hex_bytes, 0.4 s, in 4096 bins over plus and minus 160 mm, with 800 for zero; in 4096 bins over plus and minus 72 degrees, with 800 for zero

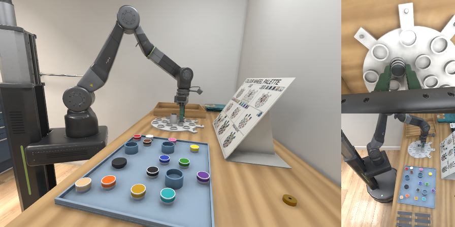R 72 205 834, 1 100 0, -23 0 -97, 29. Camera 249, 1 22 97, 100 -5 0

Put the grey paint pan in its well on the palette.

7FB80288C800800800FFE
